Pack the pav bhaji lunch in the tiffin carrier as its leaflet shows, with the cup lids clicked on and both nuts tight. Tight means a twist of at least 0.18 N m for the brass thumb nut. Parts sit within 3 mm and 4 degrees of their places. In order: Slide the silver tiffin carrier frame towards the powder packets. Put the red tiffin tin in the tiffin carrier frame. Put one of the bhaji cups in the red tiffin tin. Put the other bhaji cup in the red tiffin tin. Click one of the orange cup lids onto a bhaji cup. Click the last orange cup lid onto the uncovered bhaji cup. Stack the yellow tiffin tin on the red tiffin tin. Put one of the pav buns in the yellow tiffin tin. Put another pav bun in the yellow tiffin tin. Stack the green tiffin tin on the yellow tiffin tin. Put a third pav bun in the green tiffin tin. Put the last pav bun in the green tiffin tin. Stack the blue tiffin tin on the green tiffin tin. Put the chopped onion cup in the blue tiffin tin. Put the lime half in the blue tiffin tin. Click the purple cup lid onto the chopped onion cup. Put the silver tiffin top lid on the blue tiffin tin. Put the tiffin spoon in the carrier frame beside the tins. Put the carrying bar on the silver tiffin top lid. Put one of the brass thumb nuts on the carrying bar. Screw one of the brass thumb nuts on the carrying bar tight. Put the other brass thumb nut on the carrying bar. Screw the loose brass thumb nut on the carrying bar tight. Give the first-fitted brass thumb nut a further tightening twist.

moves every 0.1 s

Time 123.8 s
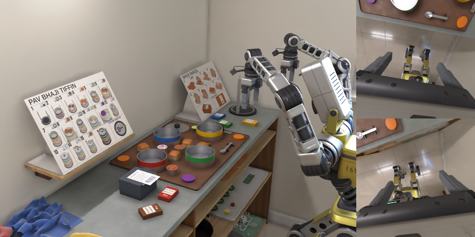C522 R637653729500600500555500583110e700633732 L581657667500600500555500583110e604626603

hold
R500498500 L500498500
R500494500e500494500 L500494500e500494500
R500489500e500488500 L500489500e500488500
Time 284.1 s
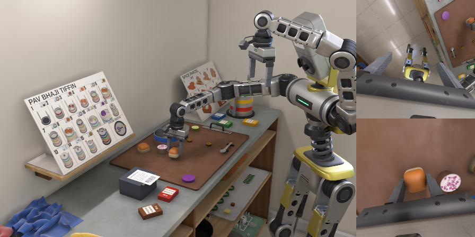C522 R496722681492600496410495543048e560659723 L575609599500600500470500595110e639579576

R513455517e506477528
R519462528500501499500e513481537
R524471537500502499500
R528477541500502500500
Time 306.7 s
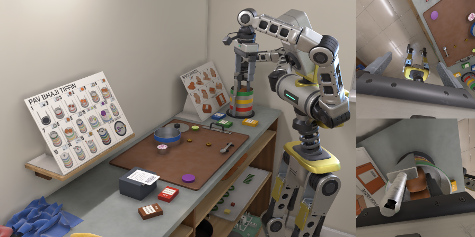C522 R602701836508600502577495437048e650632787 L563609616500600500474500597110e626579590

R500505500
hold
hold
R500499500500500500513
hold
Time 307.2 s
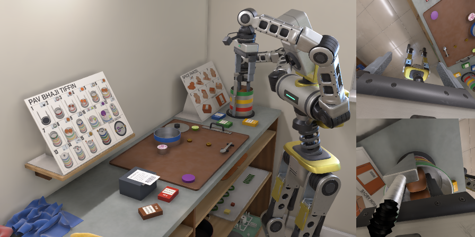C522 R602702836508600502577495437048e650632787 L563609616500600500474500597110e626579591

R500500500
hold
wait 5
R499500500
hold
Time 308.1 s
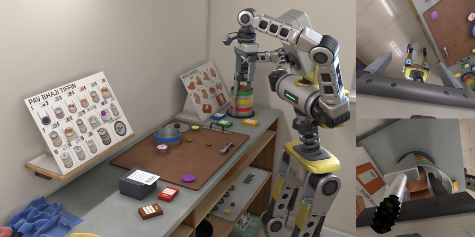C522 R602702836508600502577495437061e650632787 L563609616500600500474500597110e626579591

R500500500
hold
R500497500
R500484500
R500468500
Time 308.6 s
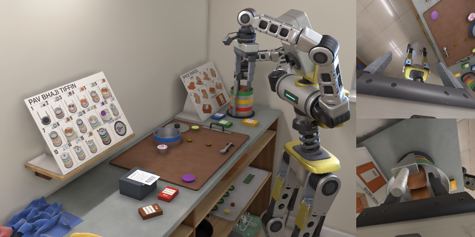C522 R602697836508600502577495437061e650631786 L563609616500600500474500597110e626579591

R500455499
R500448499
R498447498500498500500
R493450494500496500469
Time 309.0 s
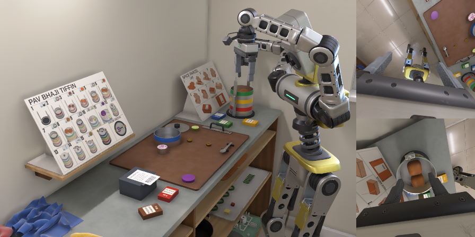C522 R601674835508600502578495438061e650624784 L563609616500600500474500597110e626579591

R480462483499492500500
R468476472499487500500
R460489467500484501500
R458497465500483501500
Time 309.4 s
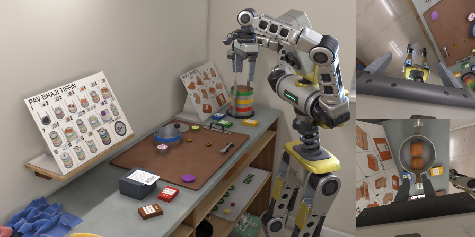C522 R589665825507600503588495452030e646620784 L563609616500600500474500597110e626579591

R458501464499483501500
R459505464499483501500
R459509464499482501500
R460513465499482501500
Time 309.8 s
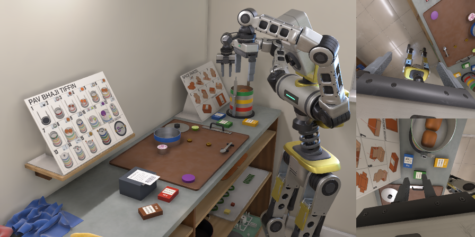C522 R569667807505600504598496481030e637621787 L563609616500600500474500597110e626579591

R461518466499483501500
R461521467499483501500
R462523467499483501500
R463524468499483501500
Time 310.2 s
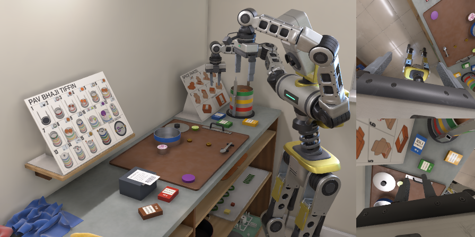C522 R552677792503600504600497507030e624627790 L563609616500600500474500597110e626579591

R463524468499483501500
R463525468499483501500
R463525468499483501500
R463524468499483500500
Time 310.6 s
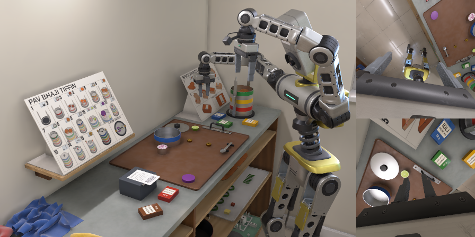C522 R535688777501600503594498533030e607638790 L563609616500600500474500597110e626579591

R463524468499483500500
R463525467499483501500
R463525468500483501500
R464525468500483501500e463527476
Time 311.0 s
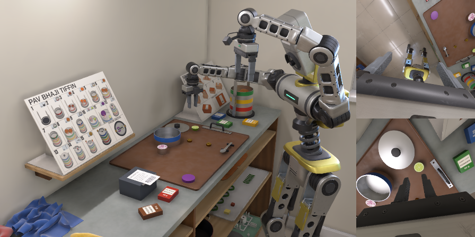C522 R518699763501600502582498557030e589656783 L563609616500600500474500597110e626579591

R464525467499483501500e465522473
R463524468499483501500e464518469
R463524468499483500500
R465523470500484500500
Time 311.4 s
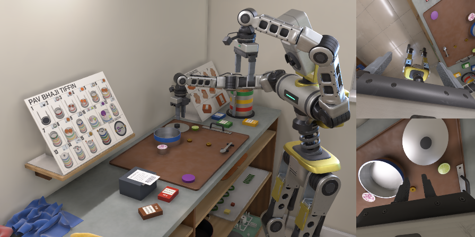C522 R502710748501600500565499576030e573664769 L563609616500600500474500597110e626579591

R472519476500487501500
R480513483500491501500
R490507492500495501500
R497502498
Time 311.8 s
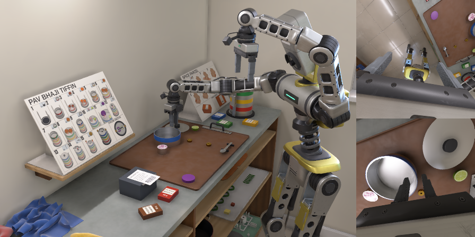C522 R495715742500600500555500584030e565667759 L563609616500600500474500597110e626579590

hold
hold
R501512499499501500500
R503523498
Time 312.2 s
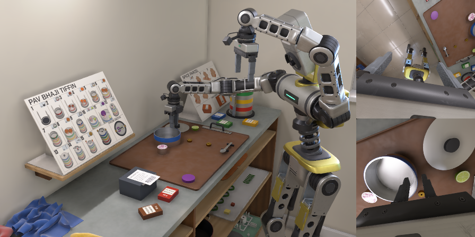C522 R495718742500600500556500583030e565667759 L563609616500600500474500597110e626579591

R503523499
R501516500
R500512500
R500509500
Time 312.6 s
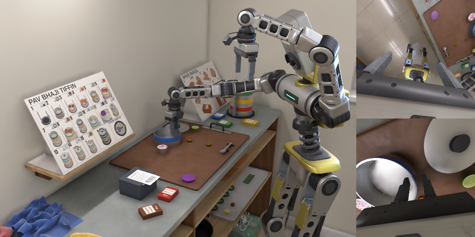C522 R496725742500600499556501583030e566670758 L563609616500600500474500597110e626579590

hold
R500501500
R500500500500500500470
hold
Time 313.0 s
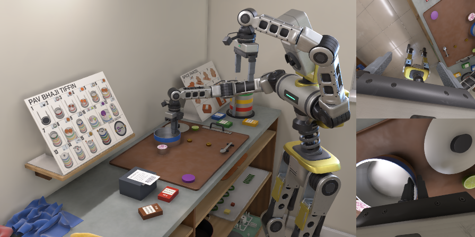C522 R496726742500600499556501583003e566671758 L563609616500600500474500597110e626579590

hold
hold
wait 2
R500485500
R501469501
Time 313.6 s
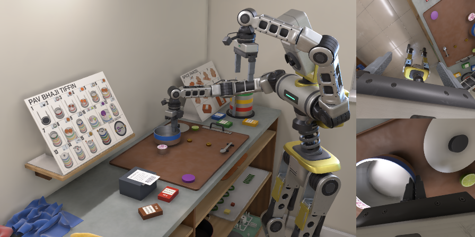C522 R496722742500600500556500583003e566670759 L563609616500600500474500597110e626579590

R505458506500498500500
R511454512500495500500
R519458521500492500500
R525466528499490500500e520484529
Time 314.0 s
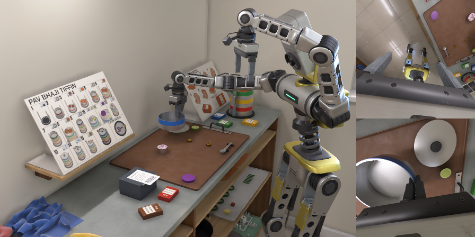C522 R502703749500600500548500588003e569664766 L563609616500600500474500597110e626579590

R528472532499488500500e525482531
R530475534500487500500
R531477534500487499500
R531476534500487499500
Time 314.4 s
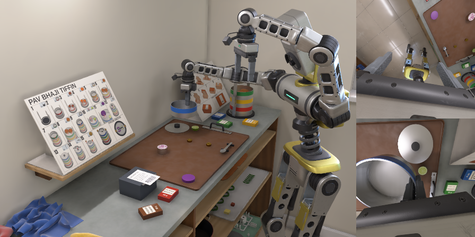C522 R515692764500600500529500596003e582656779 L563609616500600500474500597110e626579590

R531476534500487500500
R531476534500487500500
R531476535500487500500
R530476535500487500500
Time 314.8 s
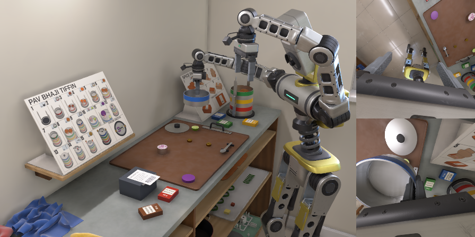C522 R529681779500600500509500600003e597647788 L563609616500600500474500597110e626579590

R530476534500487499500
R530476534500487499500
R531476534500487500500
R531477534499487500500
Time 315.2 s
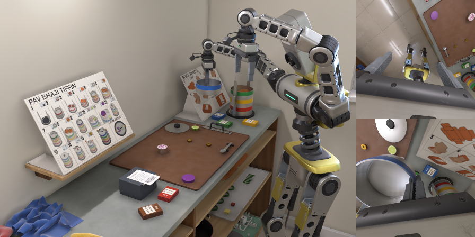C522 R543671794500600500488500599003e611637791 L563609616500600500474500597110e626579590

R531477535499486500500
R531479535500486500500e526475498
R532482535501487500500e528466494
R532483536501487500500e524469492
